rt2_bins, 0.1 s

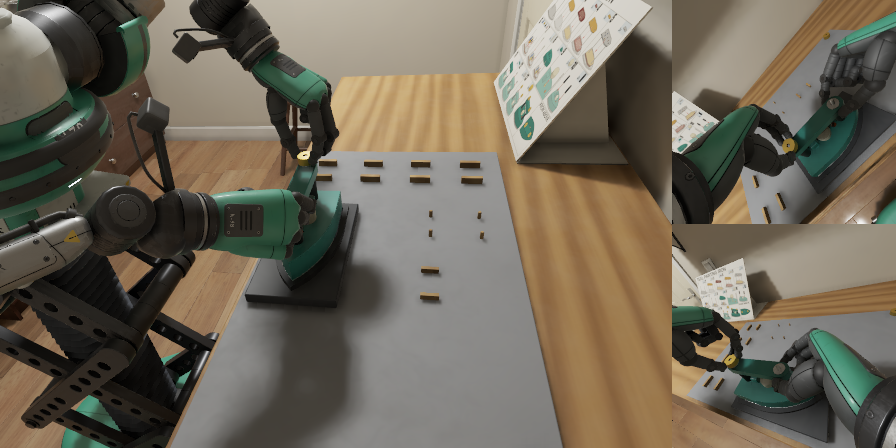R 447 -46 121, 0 82 -58, 100 0 1, 13, tips 15 27 124, 15 64 125, 7 45 63, -10 43 56, -22 42 51. L 444 61 145, 1 1 -100, -97 26 0, 16, tips 16 -30 124, 24 -63 125, 6 -60 125, -10 -40 59, -21 -40 54. Base. Camera 615 -492 442, -19 78 -60, 98 18 -9

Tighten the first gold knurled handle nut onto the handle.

0 128 128 128 128 128 128 255 128 128 128 128 128 128 128 128 128 128 128 128 128 128 128 128 128 128 128 128 95 252 128 128 128 128 128 128 128 128 128 128 127 127 128 127 127 128 128 128
